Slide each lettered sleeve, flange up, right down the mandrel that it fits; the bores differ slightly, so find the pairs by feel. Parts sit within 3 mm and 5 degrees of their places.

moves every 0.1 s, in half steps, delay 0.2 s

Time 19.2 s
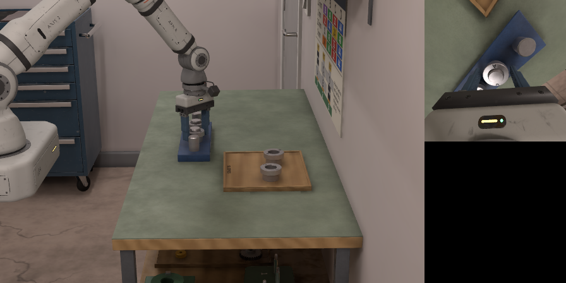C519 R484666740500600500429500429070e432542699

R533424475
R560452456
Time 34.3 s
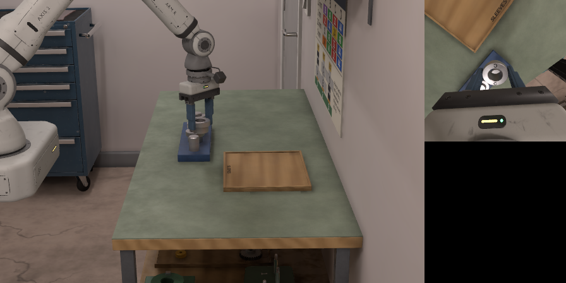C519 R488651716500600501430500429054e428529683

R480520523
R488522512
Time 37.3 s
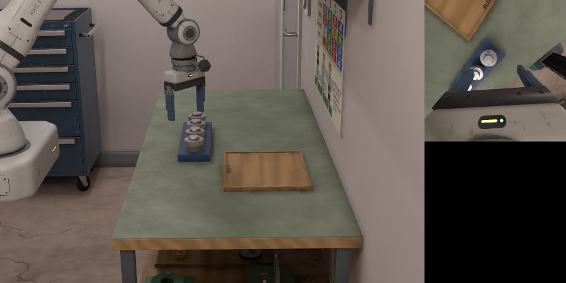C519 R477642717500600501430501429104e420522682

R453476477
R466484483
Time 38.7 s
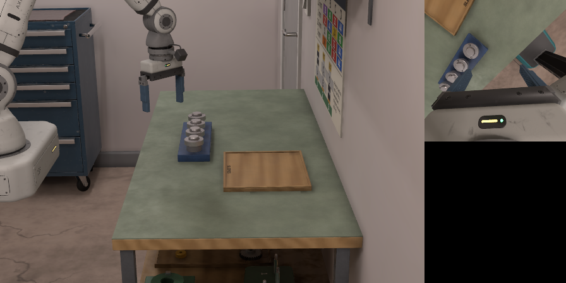C519 R464634710500600500430500429110e406512674

hold
hold
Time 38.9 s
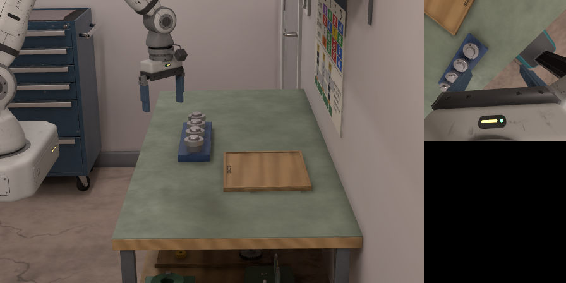C519 R464634710500600500430500429110e406512674

done
